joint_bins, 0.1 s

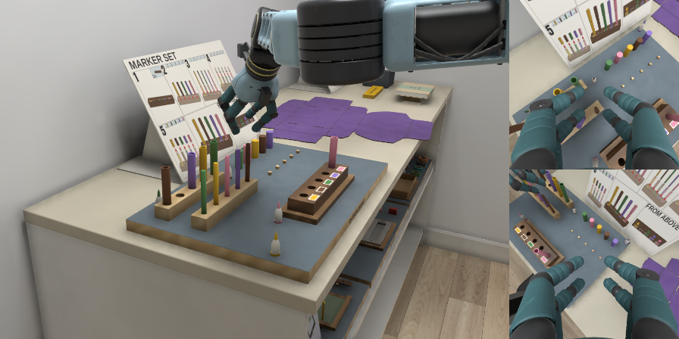R joints 55 70 -47 111 88 -71 80, 518 -253 248, 38 39 -84, 71 -71 0, 27, tips 19 -22 131, 19 22 131, -19 22 131, -19 -22 131. L joints 83 35 -90 92 -108 55 -67, 592 53 177, 42 -34 -84, -62 -78 0, 25, tips 19 21 132, 19 -21 131, -19 -21 131, -19 21 131. Torso joints 729. Base. Camera 151 905 456, 41 -84 -37, -89 -45 3

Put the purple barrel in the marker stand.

128 128 128 128 128 128 128 62 128 128 128 128 128 128 128 128 128 128 128 128 127 127 130 115 134 126 116 57 128 128 128 128 128 128 128 128 128 128 128 128 128 128 128 128
